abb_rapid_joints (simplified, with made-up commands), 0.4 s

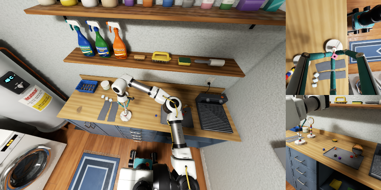R joints 109 -2 -88 66 -76 98 109, 500 187 205, 0 0 -100, -78 63 0, 12, tips 0 -9 197, 13 6 198, -12 5 198. Torso joints 310. Camera 109 3 966, 58 4 -82, 7 -100 0
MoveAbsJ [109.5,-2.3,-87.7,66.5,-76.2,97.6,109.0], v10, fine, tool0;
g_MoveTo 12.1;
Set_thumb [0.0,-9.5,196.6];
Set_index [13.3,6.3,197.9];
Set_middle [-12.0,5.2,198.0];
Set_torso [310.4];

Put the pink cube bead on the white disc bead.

MoveAbsJ [109.2,-5.9,-88.1,62.9,-76.9,96.9,106.3], v80, fine, tool0;
g_MoveTo 0.0;
Set_thumb [0.0,-1.5,194.6];
Set_index [-6.5,-1.2,189.9];
Set_middle [9.0,-0.8,190.0];
